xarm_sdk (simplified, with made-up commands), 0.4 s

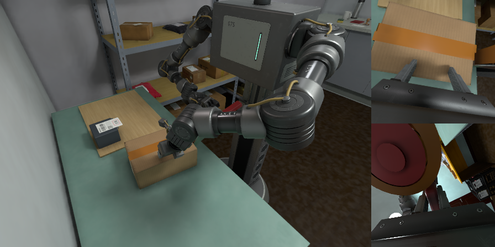R 224 33 157, 8 100 4, -37 7 -93, 22. L 517 31 120, -10 -53 -84, -98 19 0, 79. Base. Camera 797 508 695, -47 -63 -62, -79 61 -2
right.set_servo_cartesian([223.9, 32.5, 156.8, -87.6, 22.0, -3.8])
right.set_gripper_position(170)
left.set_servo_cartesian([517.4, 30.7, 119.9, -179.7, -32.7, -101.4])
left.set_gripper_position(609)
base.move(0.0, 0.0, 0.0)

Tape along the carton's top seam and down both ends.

right.set_servo_cartesian([273.6, 22.6, 222.0, -83.1, 43.4, -1.3])
right.set_gripper_position(0)
left.set_servo_cartesian([514.6, 31.2, 111.9, -179.9, -32.1, -101.8])
left.set_gripper_position(618)
